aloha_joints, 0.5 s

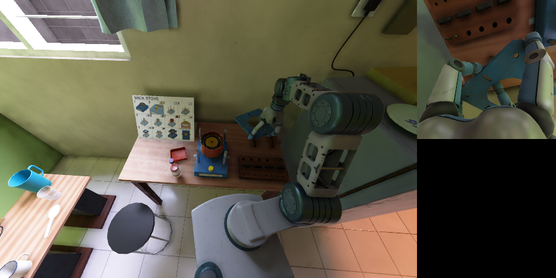R joints 87 -74 22 97 1 62 -29, 457 -255 182, -1 0 -100, 96 27 -1, 35, tips 0 -26 157, 104 0 153, 0 28 158, -104 0 152. Torso joints 482. Base. Head -11 52. Camera 14 149 770, 60 -12 -79, -19 -98 0
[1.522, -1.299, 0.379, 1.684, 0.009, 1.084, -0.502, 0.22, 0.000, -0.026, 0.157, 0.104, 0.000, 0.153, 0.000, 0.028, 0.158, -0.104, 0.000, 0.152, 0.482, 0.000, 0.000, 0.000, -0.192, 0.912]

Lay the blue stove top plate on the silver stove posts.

[1.452, -1.434, 0.225, 1.752, 0.010, 1.164, -0.691, 0.12, 0.000, -0.015, 0.153, 0.099, 0.000, 0.155, 0.000, 0.008, 0.149, -0.097, 0.000, 0.156, 0.482, 0.000, 0.000, 0.000, -0.190, 0.912]
